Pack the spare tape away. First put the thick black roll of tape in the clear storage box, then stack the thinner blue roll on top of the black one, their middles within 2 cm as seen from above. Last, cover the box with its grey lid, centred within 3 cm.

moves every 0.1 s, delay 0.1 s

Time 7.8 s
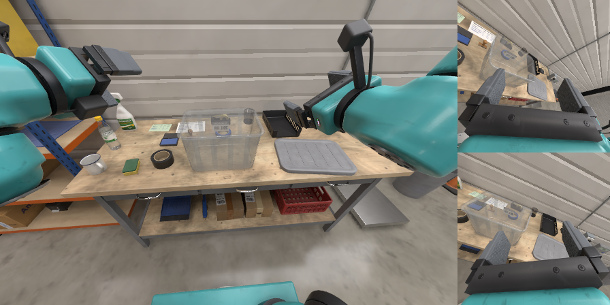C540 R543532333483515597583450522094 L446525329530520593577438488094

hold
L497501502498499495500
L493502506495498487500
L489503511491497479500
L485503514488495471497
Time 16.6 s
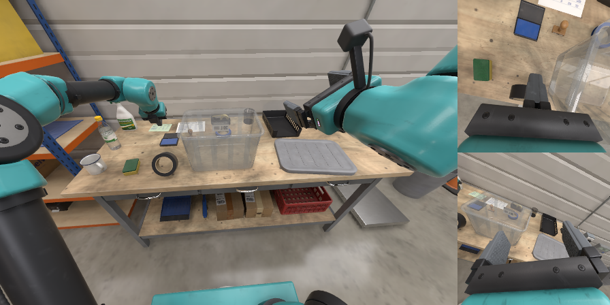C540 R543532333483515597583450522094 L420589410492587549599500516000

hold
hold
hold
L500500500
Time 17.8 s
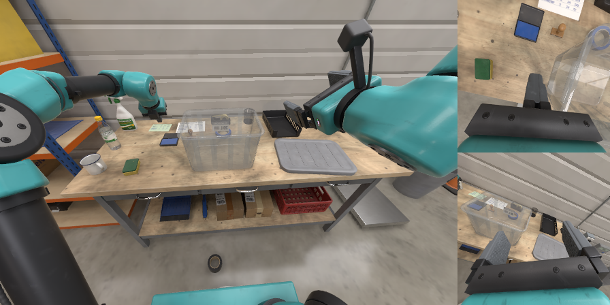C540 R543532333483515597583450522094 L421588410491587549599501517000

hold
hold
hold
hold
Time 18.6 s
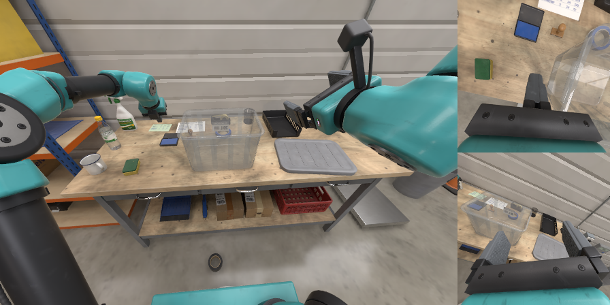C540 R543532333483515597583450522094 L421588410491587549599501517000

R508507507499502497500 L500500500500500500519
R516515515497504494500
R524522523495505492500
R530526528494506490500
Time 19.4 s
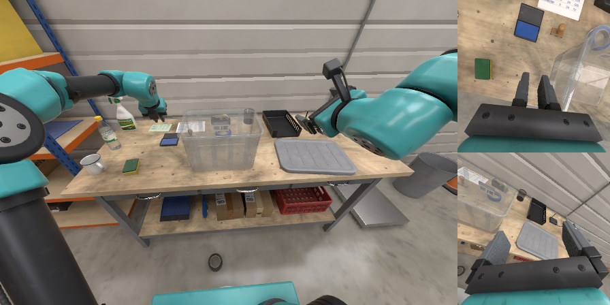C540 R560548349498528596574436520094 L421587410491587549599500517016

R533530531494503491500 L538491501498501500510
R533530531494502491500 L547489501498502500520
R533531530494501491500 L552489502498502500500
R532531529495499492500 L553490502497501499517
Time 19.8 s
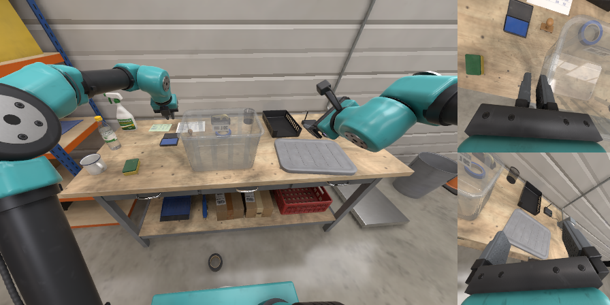C540 R576563364507538592564427525094 L440583410492588547599501515022

R532532530496499492500 L555492502497501499500
R532532530496499492500 L555493501498502499507
R531531530497498493500 L554496502498502500500
R530531528498497493500 L553497502497502500506
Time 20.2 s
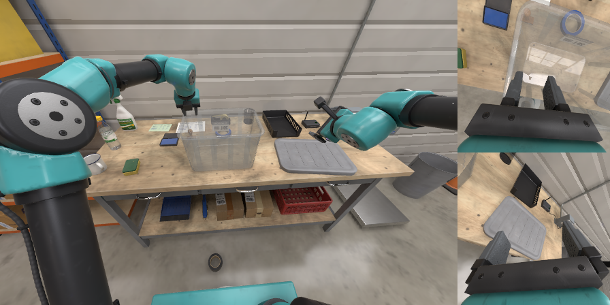C540 R589576376510543590556423530094 L461580410494590544599500513042

R522523521498497494500 L540499501
R512515513499498496500 L525499501499501499500
R510512510500499497500 L520500501
R511512510500499497500 L520501501499501500500
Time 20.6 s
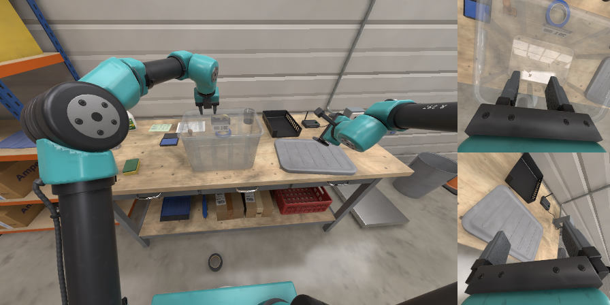C540 R599587385510544589548419535094 L479579411495591541599501511048

R511511510500499497500 L520500500
R514518515500498496500 L527501501498500500505
R522528521501497493500 L543500502498501499500
R526536525502496491500 L553504504497502499509
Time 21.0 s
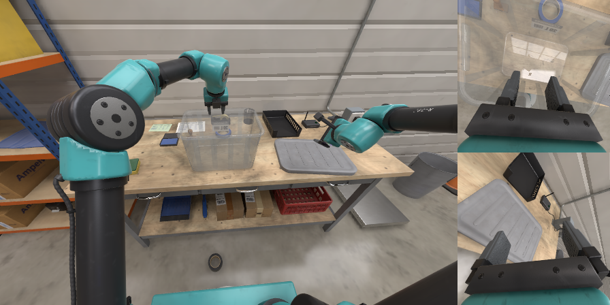C540 R604593390510545589543418537094 L489579411495592540599501510048

R530539527502495490500 L555505504
R527542526502494490500 L555508506498501500503
R523541522503494489500 L553509506498502500500
R520544519504494488500 L552513508
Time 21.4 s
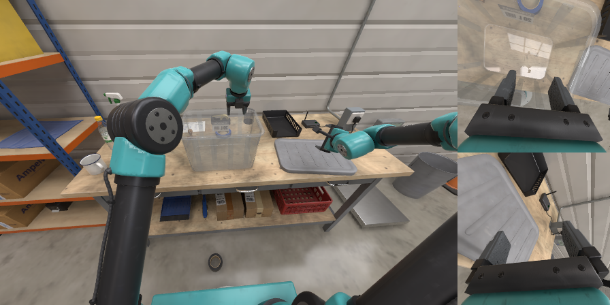C540 R617612402509541591526411538094 L515581412497593536600500508060

R516544515504493488500 L550515509499501499500
R511539510503494489500 L542514508
R506532506503496491500 L532512507499500500500
R502519502502498495500 L519507504
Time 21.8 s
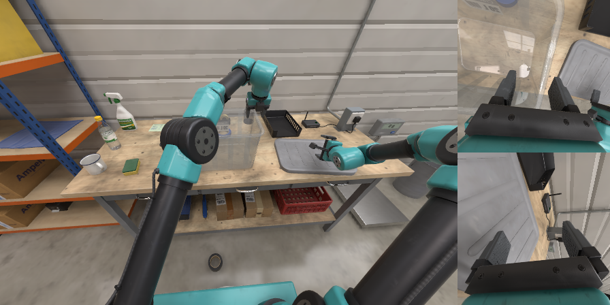C540 R623628408507536593508407536094 L534587415498594535600500506060

R501508501501499498500 L508504503
hold
hold
hold
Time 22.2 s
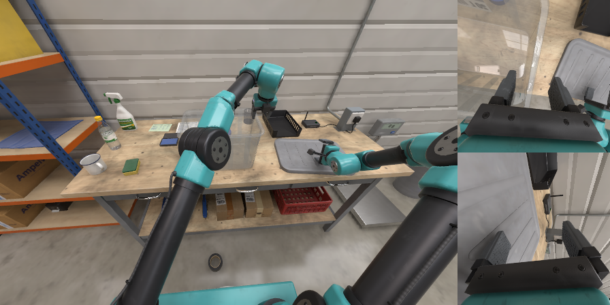C540 R624633409507534594502406534094 L539589416498594534600500507060

R499503499
R499508499499500500500
R500511500
R500509500
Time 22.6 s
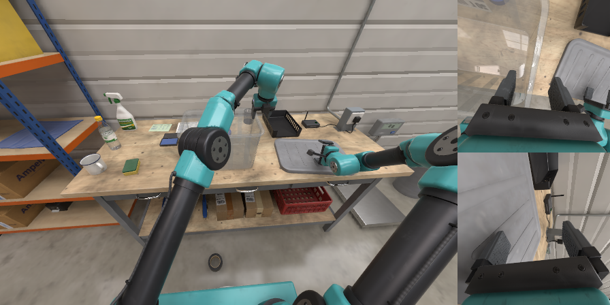C540 R623635409507534594502406534094 L539589416498594534600500507060

R500504500
hold
R500502496
R499502488
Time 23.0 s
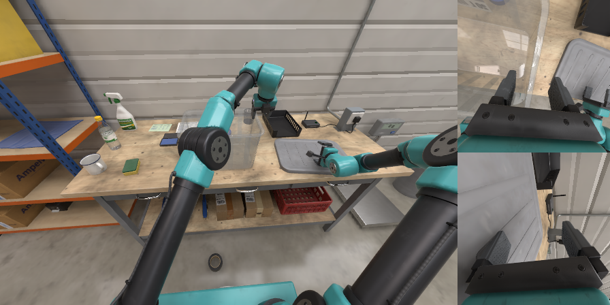C540 R623636409507534594502406534093 L539589416498594534600500507060

R499502480
R498502476
R498502474
R498502473
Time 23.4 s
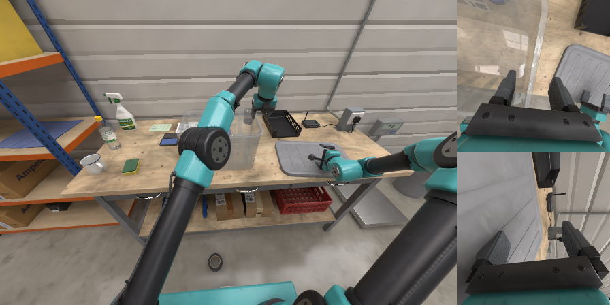C540 R623636401507534594502406534093 L539589416498594534600500507060

R498502473
R498502474
R499502476
R499502481
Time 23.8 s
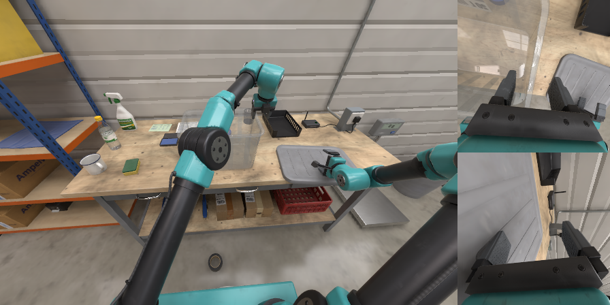C540 R622636390507534594502406534093 L539589416498594534600500507060

R499502487
R499502494
hold
hold
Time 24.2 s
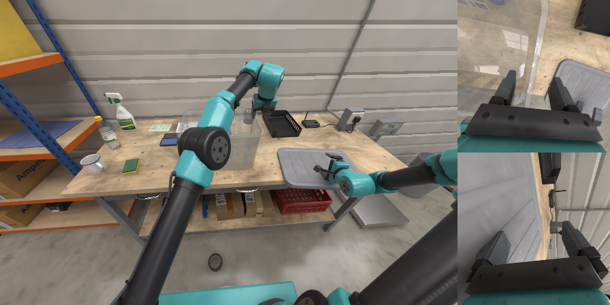C540 R622636384507534594502406534093 L539589416498594534600500507060

R499493493501500501500 L500507502
R498484486503500501494 L500515505
R498482474508500500500 L500518506
R498488463512500499489 L500518506
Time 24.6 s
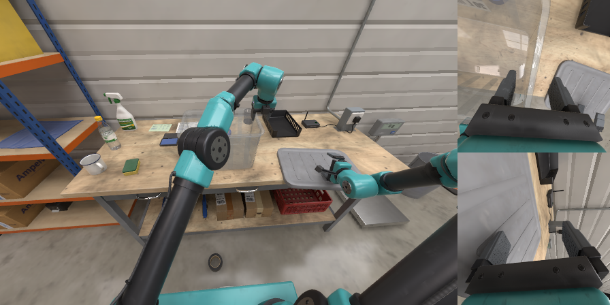C540 R621633381507532595503405532090 L539592417498594534600500507060

R498494457515500499500 L500517506
R497499456517499499489 L500517507
R497507455518500499500 L500516506500501500500
R498514458517500499489 L500514505500501500460
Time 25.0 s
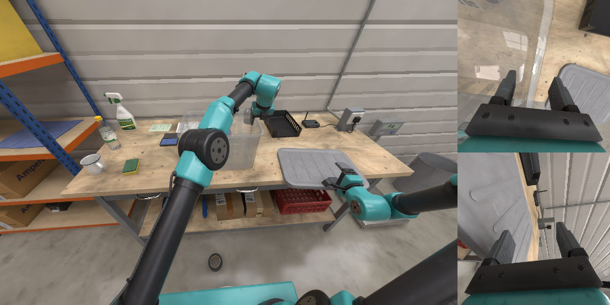C540 R620630363507511599501401511070 L539600420498594534600500507060

R498523467516500499500 L500509503500500500460
R498530477515500499496 L500504501500500500460
R499535488512500500500 L500500500500500500460
R500536498509500500500 L500499500500500500463
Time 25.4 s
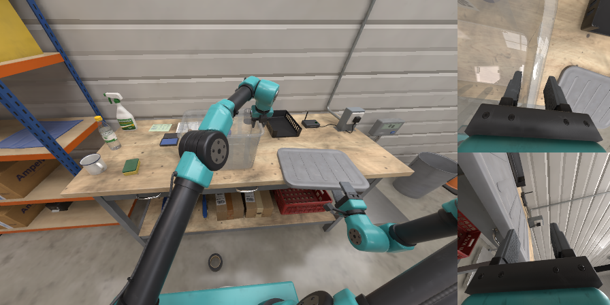C540 R619641348507485599499401485055 L539604422498594534600500506033

R500530503506500499500
R500522502504500500500
R500512501
R500504501501500500500
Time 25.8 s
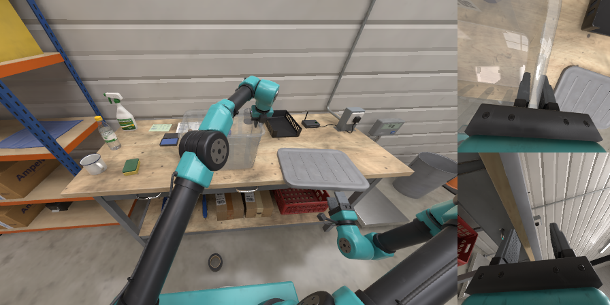C540 R619652348507477597499403477055 L539604422497594534600501506015

hold
hold
hold
R500498508 L500495498500500500500
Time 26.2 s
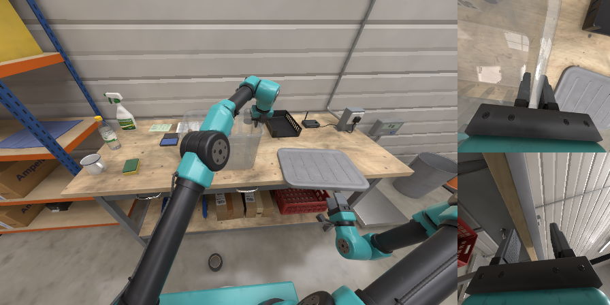C540 R619653348507476597499403476055 L539604422496594534600502506015

R501496517 L500489496500500501500
R501494522 L500484495500500502500
R501494522500501500500 L499483493499500504500
R501495522 L499484490499500506500
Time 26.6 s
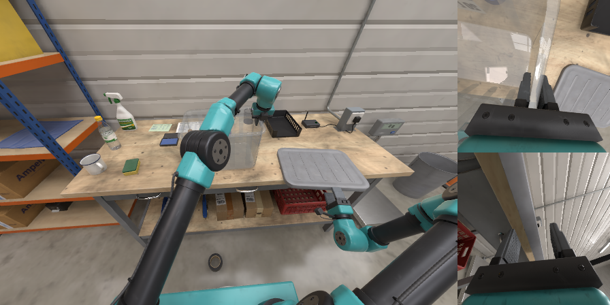C540 R619651356507476597499403476055 L539600420496594534600502506015

R502495521500500499500 L499486487500500508500
R502495520 L499484486500500508500
R501496517500500500460 L498485486499500509500
R500498511500500500460 L499489487499500509500
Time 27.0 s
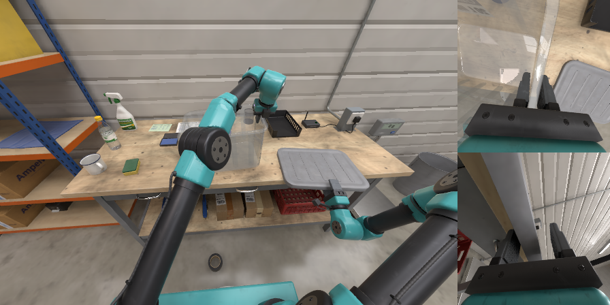C540 R620649365507476597498403476055 L539593415493594533600506506017

R500499503500501500460 L499491488
R500500500500500500460 L499493492
R500500499500500500465 L498496497
hold
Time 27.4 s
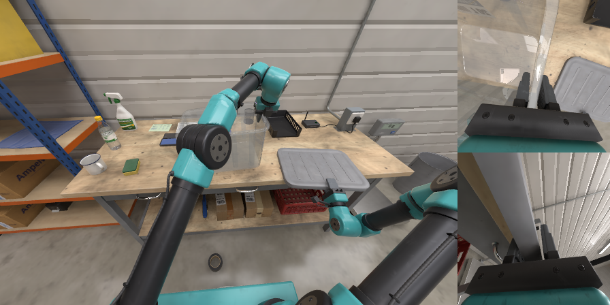C540 R620649367507476597498403476023 L539591412490594533599508506017

R500499500 L498498498500500507500
hold
L499498498499500507500
hold
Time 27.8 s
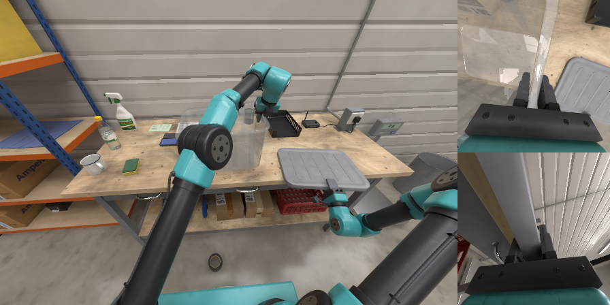C540 R620649367508476597498403476023 L539591412488594533599511506017

hold
L498498499
L498499498500500506500
L498498498
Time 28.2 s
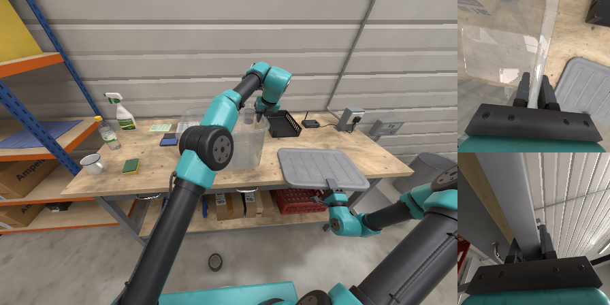C540 R620649367508476597498403476023 L539591412488594533599511506017

hold
hold
hold
hold
L497499498
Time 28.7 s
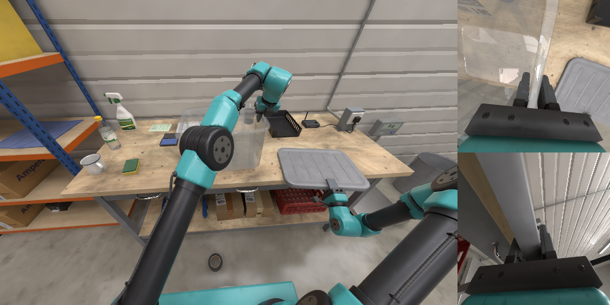C540 R620649367508476597498403476023 L539591412487593533599511506017

L496499497
hold
hold
L499499499499501506500
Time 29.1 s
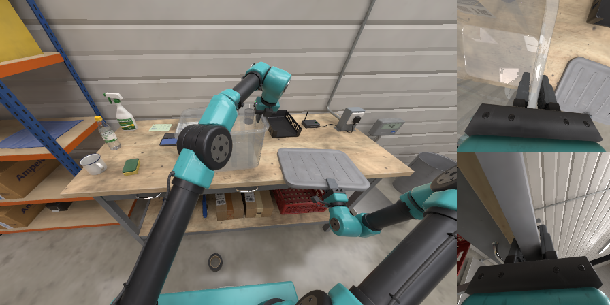C540 R620649367508476597498403476023 L538591412487593533599511506017

hold
R500496499 L500498495
R500487498 L502497486
R500475496 L505497476
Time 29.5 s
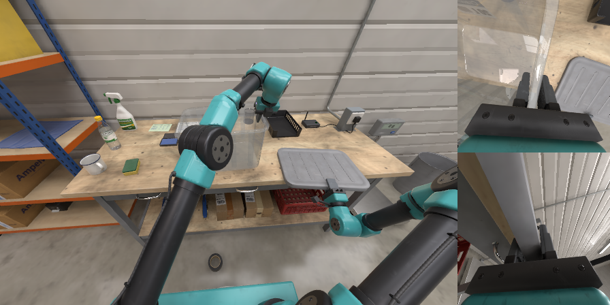C540 R620648367508477597498403477023 L539591411487593533599512506017

R501463493 L508496467
R502455488502500500500 L511496460
R502453481 L511495457
R503455473 L512496455500501506500
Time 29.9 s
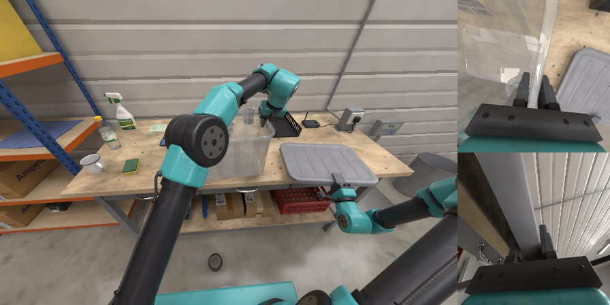C540 R621634363508477597498403477023 L542591398487593533599512506018

R504458466 L513495454
R505463461502499499500 L514495454
R506469457500497498500 L513496455
R509473455497495497500 L513496454
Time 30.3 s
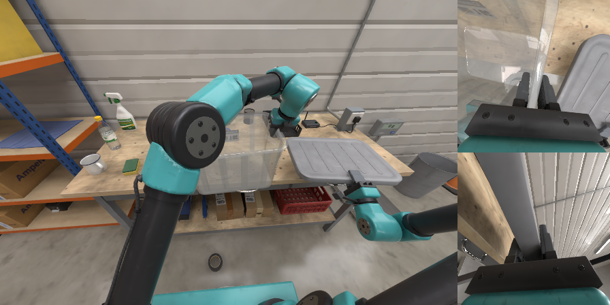C540 R622616349506477597498403477023 L548590378486593534599512506018

R512478456495492495500 L513495454500501505500
R514483459493489494500 L513496455
R514487465492487494500 L513496455
R514490471491487493500 L513496454
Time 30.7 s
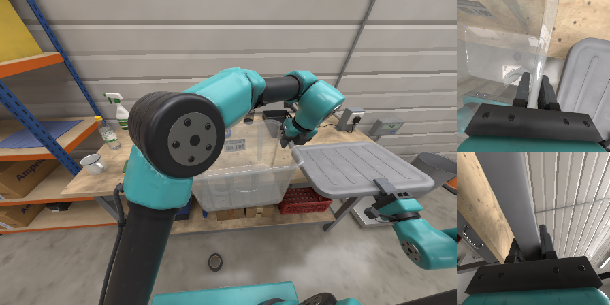C540 R626606329492486599494401486023 L554589358487593534599512506018

R513493476491487493500 L513496454500502506500
R512495479491487493500 L513497455
R512497482491487493500 L513501456
R510498485491487493500 L511510462
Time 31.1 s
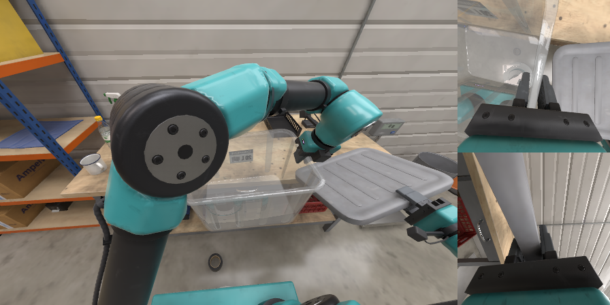C540 R631603318471504596485401499023 L560589338487593534599512505018

R509500486491486493500 L507526475
R508502489491486494500 L503539488
R508503491491487494500 L500545496
R507504492491487493500 L499545499
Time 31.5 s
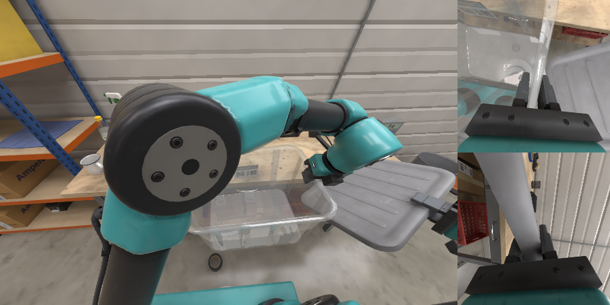C540 R635603310451524584473405512023 L563603326487593535599512505018

R505506493491486493500 L499545500
R504508495491486494500 L499545499
R503510496491487494500 L498545500
R502512497491487494500 L499545499
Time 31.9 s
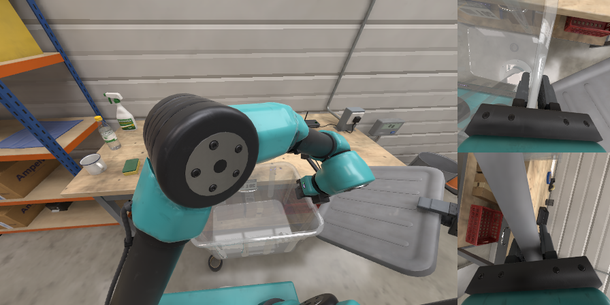C540 R637605308440540569461410518023 L564621326487593534599512504019

R501513498491487494500 L499544499
R500516499491486493500 L499544499
R498519500491486493500 L499544499
R497523501490487494500 L499544499
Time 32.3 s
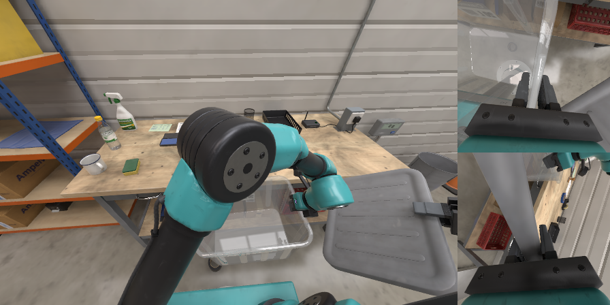C540 R638612306432556548447418522023 L563642326487593534599512505019

R495526502490487494500 L498544499
R494532504491487494500 L499545500
R493540505491487494500 L499544500500500505500
R492545505491488495500 L499544499
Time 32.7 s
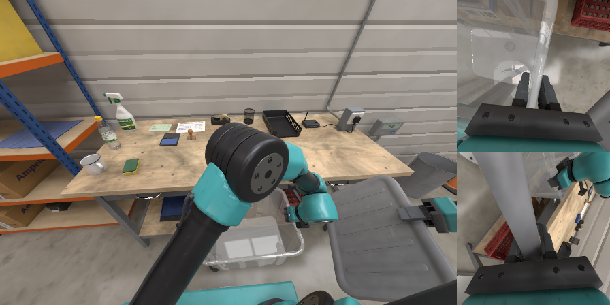C540 R636626308432570521433429522023 L564666326487593534599512504019

R491549506493490496500 L499544499
R490552507495493497500 L499545499
R491552507497496498500 L499544499
R492551507498498500500 L499544499
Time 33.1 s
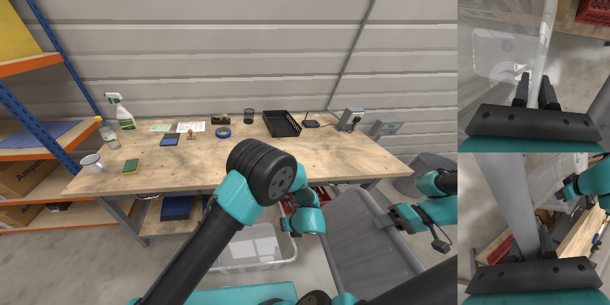C540 R632649310435576504426435519023 L564687326487593534599512504019

R493552507 L498545499
R494552505 L499544499
R496553502 L499544499
R497553500 L499544499
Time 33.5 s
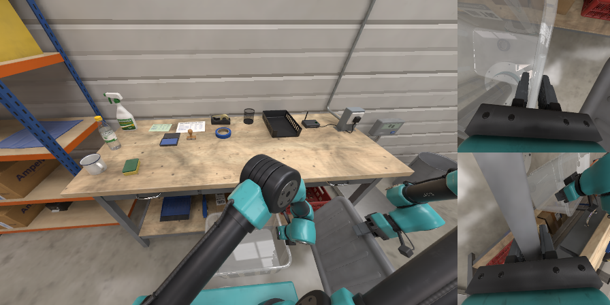C540 R629670313435576503426436518023 L564705326487593534599512504019

R498552500 L498543499
R498552500 L497544499
R498552500 L495543500
R497553500 L492543500
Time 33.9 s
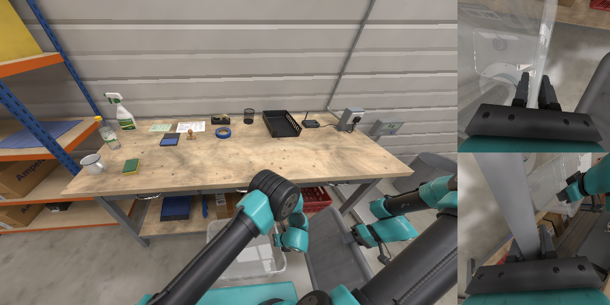C540 R628697313435576503426436518023 L563729326487593534599512504020

R497552500 L488541501
R495552500 L485541501
R490552501 L482540502
R485551502 L479538503
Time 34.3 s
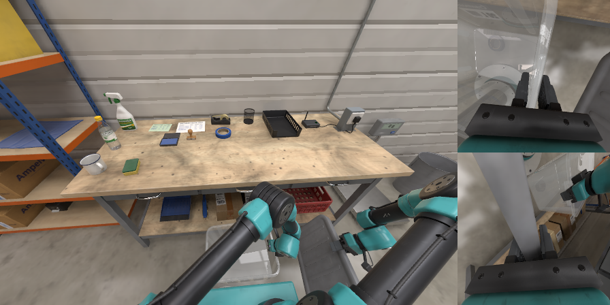C540 R627718314435576503426436518023 L559746327487593534599512504020

R480549503 L476535503
R475547504 L474533503
R472544504 L476529503
R472542504 L479525503
